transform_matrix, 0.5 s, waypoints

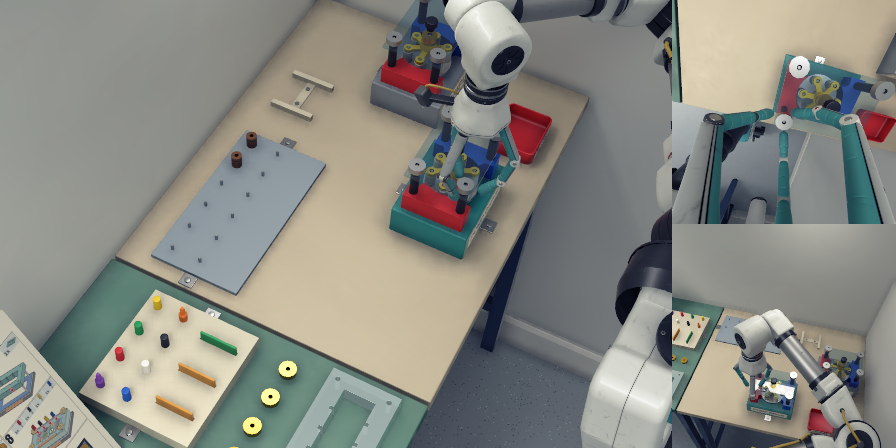R 392 -242 145, 0 0 -100, -20 -98 0, 37, tips 0 -25 199, 21 13 199, -22 12 199. Base. Camera 48 793 1439, 29 -53 -80, -85 -52 4
matrix: 0.980 -0.201 -0.001 0.392 -0.201 -0.980 -0.001 -0.242 -0.001 0.001 -1.000 0.145; gripper: 0.037; thumb: 0.000 -0.025 0.199; index: 0.021 0.013 0.199; middle: -0.022 0.012 0.199
base: 0.000 0.000 0.000

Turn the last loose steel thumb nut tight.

matrix: 0.454 0.891 -0.001 0.392 0.891 -0.454 -0.001 -0.242 -0.001 -0.001 -1.000 0.144; index: 0.022 0.012 0.199; middle: -0.021 0.012 0.199
